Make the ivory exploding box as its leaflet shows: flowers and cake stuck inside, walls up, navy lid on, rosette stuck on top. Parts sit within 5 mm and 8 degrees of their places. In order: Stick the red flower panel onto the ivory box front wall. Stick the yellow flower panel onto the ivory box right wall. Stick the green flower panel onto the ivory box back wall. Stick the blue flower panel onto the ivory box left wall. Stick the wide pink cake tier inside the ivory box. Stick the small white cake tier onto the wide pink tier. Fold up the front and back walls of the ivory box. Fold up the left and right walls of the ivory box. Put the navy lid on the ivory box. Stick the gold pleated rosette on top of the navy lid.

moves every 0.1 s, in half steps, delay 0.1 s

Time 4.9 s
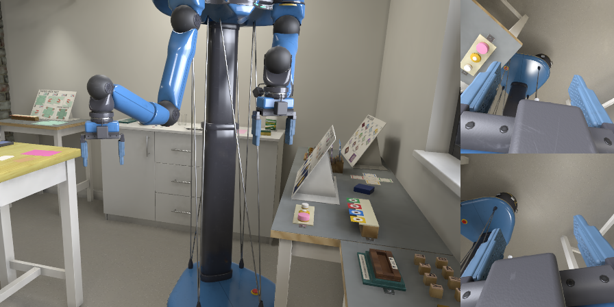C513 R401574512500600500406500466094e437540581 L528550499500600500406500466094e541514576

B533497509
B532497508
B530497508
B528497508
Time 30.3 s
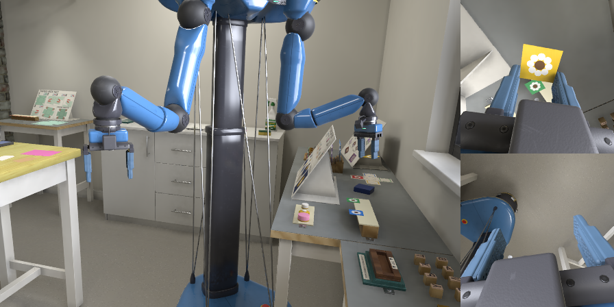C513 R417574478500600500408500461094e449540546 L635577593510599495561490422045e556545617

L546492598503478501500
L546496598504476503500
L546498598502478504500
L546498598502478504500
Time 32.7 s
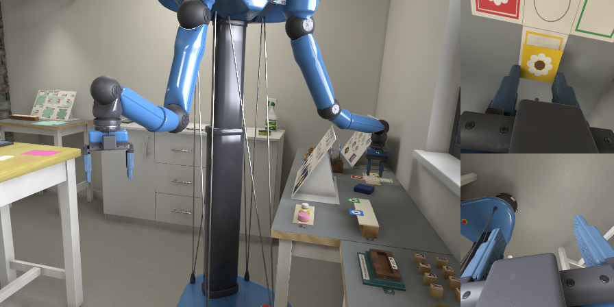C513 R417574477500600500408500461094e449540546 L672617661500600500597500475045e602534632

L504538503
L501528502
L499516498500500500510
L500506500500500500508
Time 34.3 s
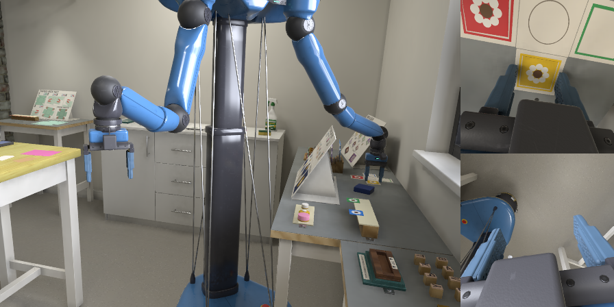C513 R417574478500600500408500461094e449540546 L674623666500600500597500475053e609529637

hold
hold
hold
hold
hold
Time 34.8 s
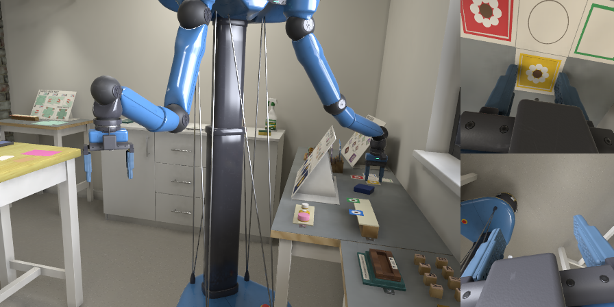C513 R417574478500600500408500461094e449540546 L674623666500600501597500475046e609529636

hold
hold
hold
L500502500
L500506500
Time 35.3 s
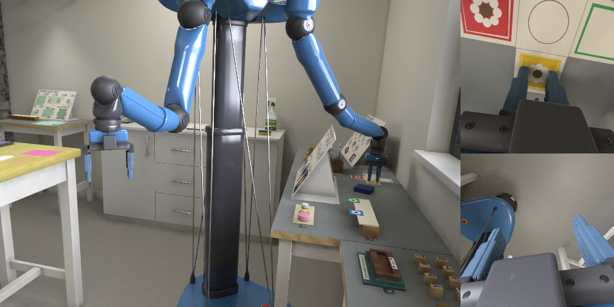C513 R417574478500600500408500461094e449540546 L674623666500600501597500475026e609529636

L500508500
L500508500
L501506502
hold
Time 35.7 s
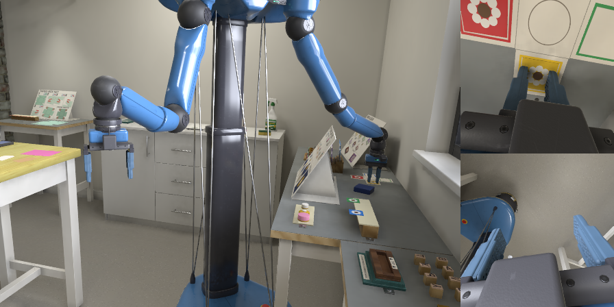C513 R417574477500600500408500461094e449540546 L674625666500600501597500475026e610528637

hold
hold
L500480500
L501452502500502500500
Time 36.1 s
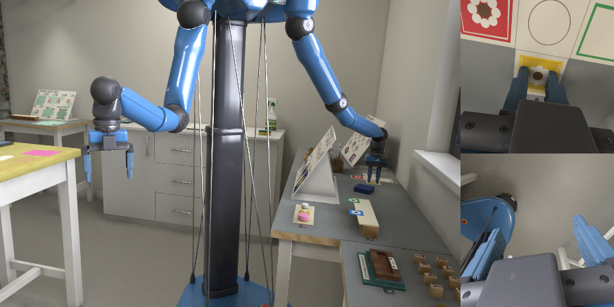C513 R417574477500600500408500461094e449540546 L674624666500600501597500475026e610528637

L504430507500510500500
L504416512502518499500
L505406518503524496500
L504400521504530495500
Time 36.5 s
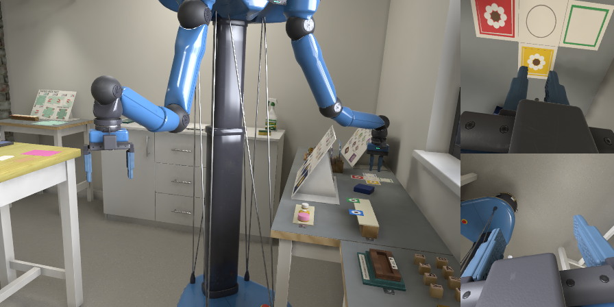C513 R417574478500600500408500461094e450540546 L675608668501600501594500466026e604532635

L501400515505534497500
L495406503505536497500
L486416485506536495500
L477428469505534493500
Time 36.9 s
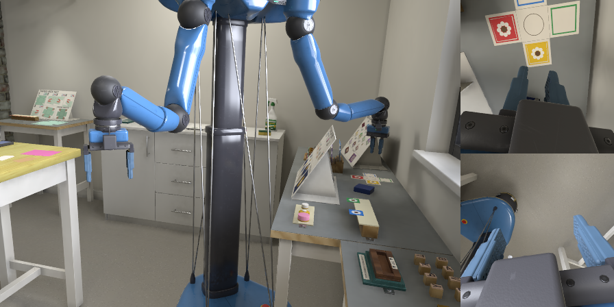C513 R417573478500600500408500461094e449540546 L675587670506600505582498443026e600535633

L470440455505534493500
L462448443505534493500
L457456430505534493500
L455464420504532491500
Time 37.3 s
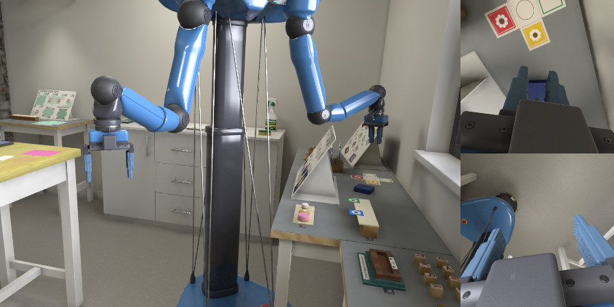C513 R417574478500600500408500461094e450540546 L667574659514599507565496424026e590540627

L455470413504530491500
L456476410504528494500
L460482413502530495500
L464486415500534496500
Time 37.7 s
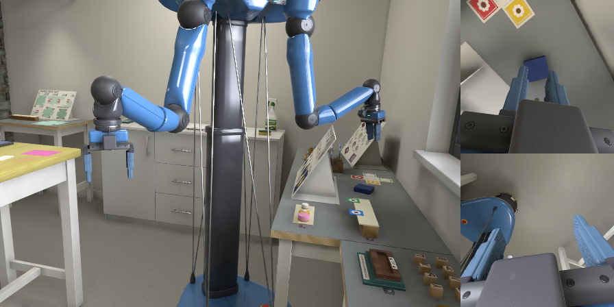C513 R417574478500600500408500461094e450540546 L658568639521598506546496411026e576544619

L464488413498536496500
L464490408498536496500
L463492402498536496500
L464494399498536496500
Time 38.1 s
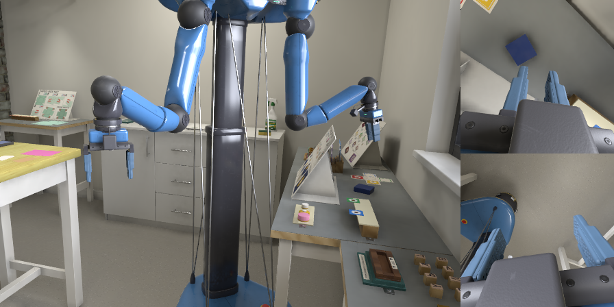C513 R417574478500600500408500461094e450540546 L650565620525597500520495402026e565545616

L464494399498534496500
L462496400499532498500
L462496398497532499500
L464496399496534497500
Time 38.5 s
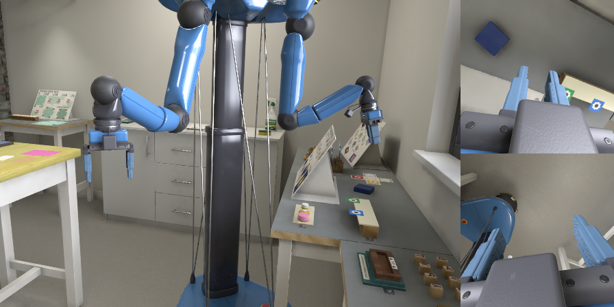C513 R417574477500600500408500461094e450540546 L642564597527596494495495400026e558545616

L466496403498532496500
L467496409498530496500
L474498428496524497500
L482498451497516499500
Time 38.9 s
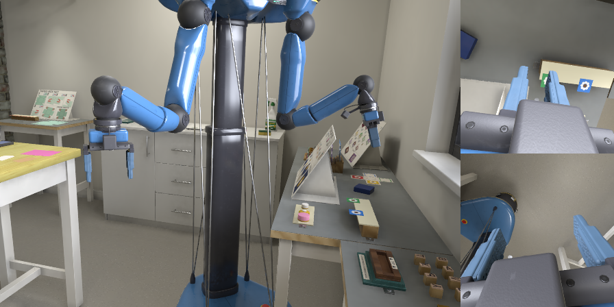C513 R417574478500600500408500461094e450540546 L635563577527595487472495404026e556545618

L491498473498510501500
hold
hold
hold
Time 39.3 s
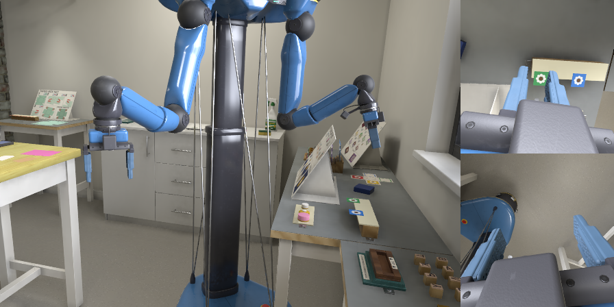C513 R417574477500600500408500461094e449540546 L633563572526595484466494406026e557545618

hold
B502492503
B507478508
B512463512
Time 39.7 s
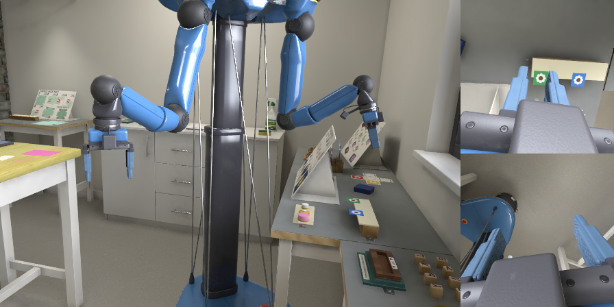C513 R417573476499600499408499460094e449540545 L632564572526595484467493406026e556545617

B514454515
B516449517
B516450516
L500500500 B514456514
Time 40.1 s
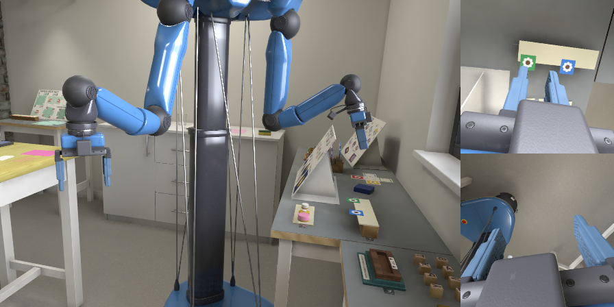C513 R406574457500600500410500456094e437540530 L616563563527595486471494404026e541545606

B510468511
B505483507
hold
hold
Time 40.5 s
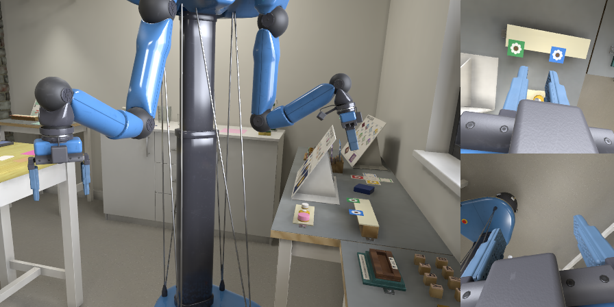C513 R400574445500600500412500453094e428540517 L608563557528595487474494404026e529545597

hold
hold
hold
hold
